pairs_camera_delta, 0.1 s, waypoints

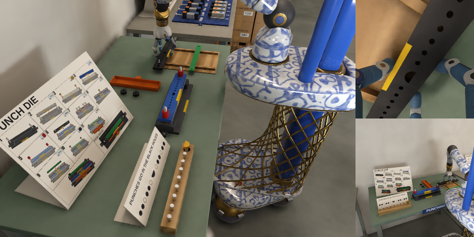R -75 -345 1415, 0 74 67, -98 -14 15, 61, tips 0 -39 148, 32 21 147, -32 21 148. Base. Camera 1530, 0 -75 -66

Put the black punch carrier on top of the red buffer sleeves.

position x=-1 y=+0 z=+0 rotation rx=-0.3 ry=+0.5 rz=-0.5 grip=-18 thumb thumb_x=+0 thumb_y=+31 thumb_z=-10 index index_x=-15 index_y=-16 index_z=-6 middle middle_x=+14 middle_y=-16 middle_z=-6 | base forward=+0 left=+0 turn_left=+0.0
